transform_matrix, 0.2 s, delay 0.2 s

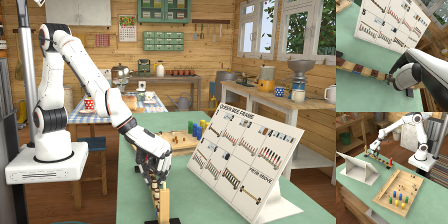R 472 -412 64, 0 -1 -100, 98 -20 0, 2, tips 22 50 176, 23 84 178, 9 64 89, -14 61 80, -31 60 72. Base. Camera 386 -1229 486, 15 96 -23, 99 -15 1
matrix: 0.201 0.979 -0.004 0.472 0.979 -0.202 -0.006 -0.412 -0.007 -0.003 -1.000 0.064; gripper: 0.002; thumb: 0.022 0.050 0.176; index: 0.023 0.084 0.178; middle: 0.009 0.064 0.089; ring: -0.014 0.061 0.080; little: -0.031 0.060 0.072
base: 0.000 0.000 0.000

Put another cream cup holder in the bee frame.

matrix: 0.202 0.979 -0.005 0.472 0.979 -0.202 -0.006 -0.412 -0.007 -0.004 -1.000 0.064; gripper: 0.007; thumb: 0.021 0.047 0.177; index: 0.022 0.088 0.178; middle: 0.009 0.063 0.090
